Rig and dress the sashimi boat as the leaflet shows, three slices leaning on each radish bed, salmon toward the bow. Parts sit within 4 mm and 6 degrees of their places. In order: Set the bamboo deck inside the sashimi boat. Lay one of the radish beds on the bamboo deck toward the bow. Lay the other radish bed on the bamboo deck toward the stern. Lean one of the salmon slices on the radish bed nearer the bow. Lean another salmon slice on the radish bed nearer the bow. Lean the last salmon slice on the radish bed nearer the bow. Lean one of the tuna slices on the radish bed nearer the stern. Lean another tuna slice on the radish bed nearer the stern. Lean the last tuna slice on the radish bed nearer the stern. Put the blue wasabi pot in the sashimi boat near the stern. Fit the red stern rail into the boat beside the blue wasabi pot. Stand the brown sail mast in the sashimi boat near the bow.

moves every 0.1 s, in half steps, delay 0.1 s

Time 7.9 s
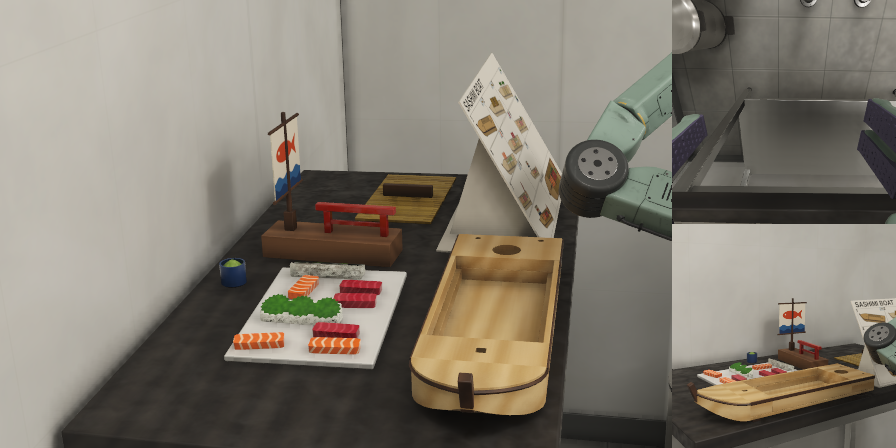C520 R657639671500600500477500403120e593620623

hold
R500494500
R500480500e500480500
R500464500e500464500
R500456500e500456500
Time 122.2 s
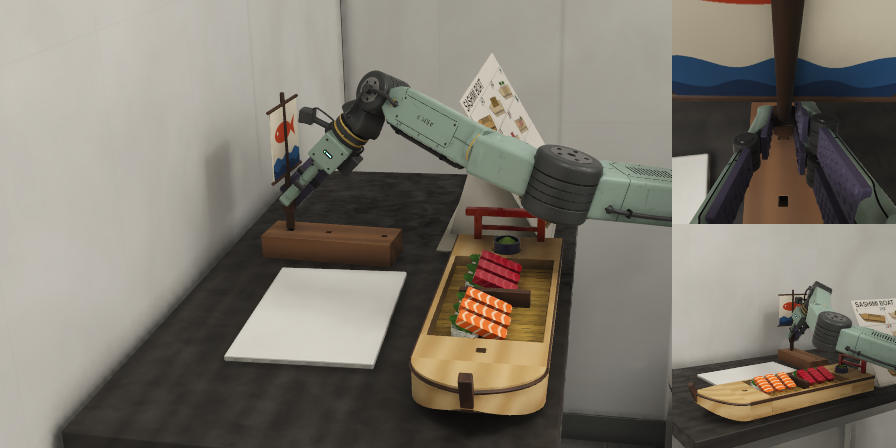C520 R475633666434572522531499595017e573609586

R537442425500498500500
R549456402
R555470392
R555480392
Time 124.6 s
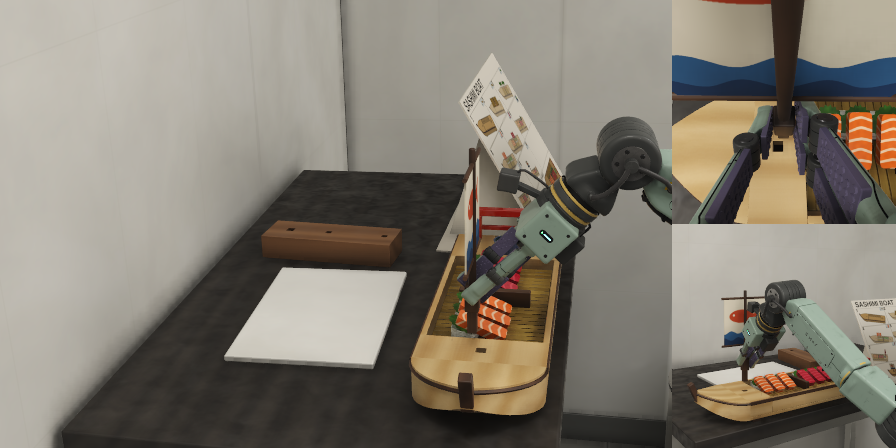C520 R539627539433572517525500597017e655634529

hold
R500504500
hold
R500500500
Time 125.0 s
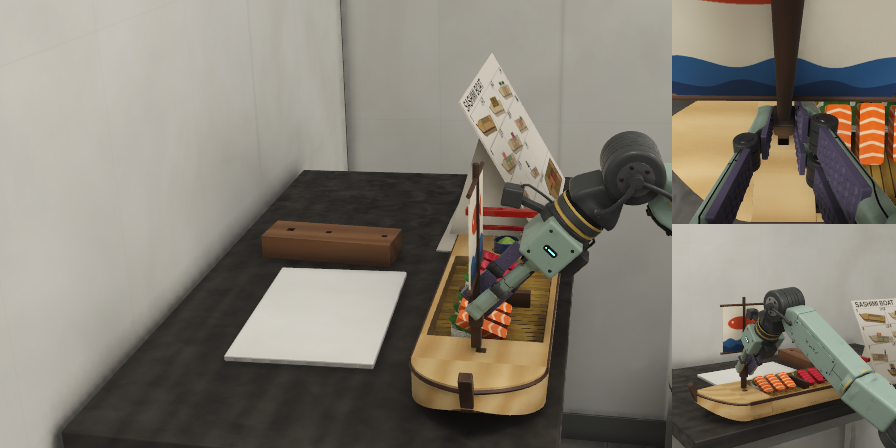C520 R539630538433572517525500597017e656636529

hold
R504500498
R508500497
R508504499
R504508500
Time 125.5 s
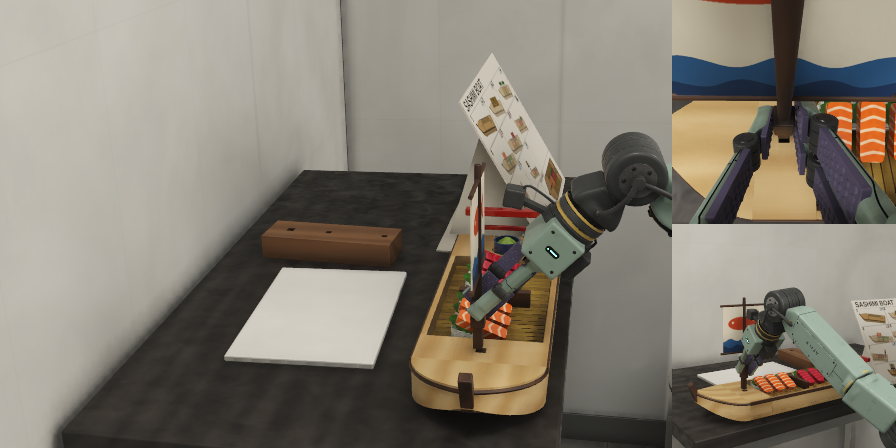C520 R540630537433572517525500597017e657636529

R500510500
R500510500
R500510500
R500510500
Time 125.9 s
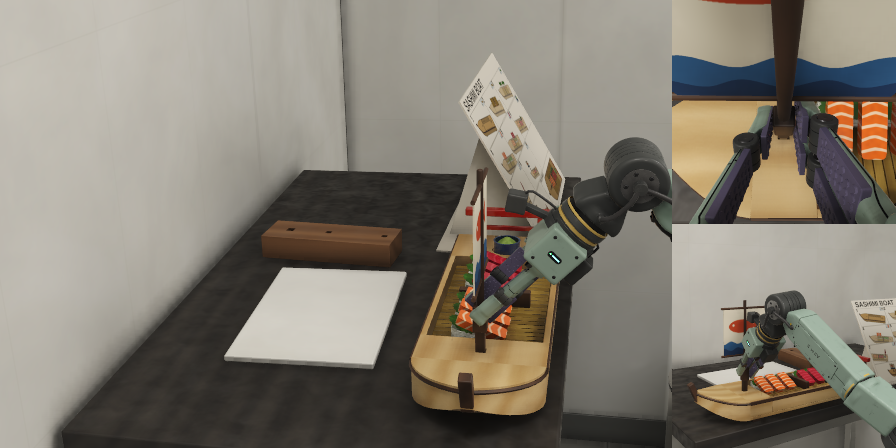C520 R540632537433572517525500597017e657637529

R500510500
R500510500
R500510500
R500510500
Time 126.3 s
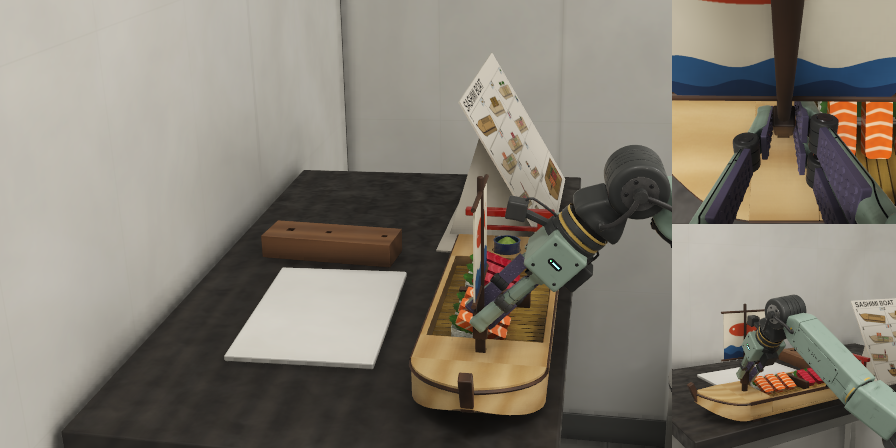C520 R540634537433572517525500597017e658639529

R500510500
R500510500
R500510500
R500510500
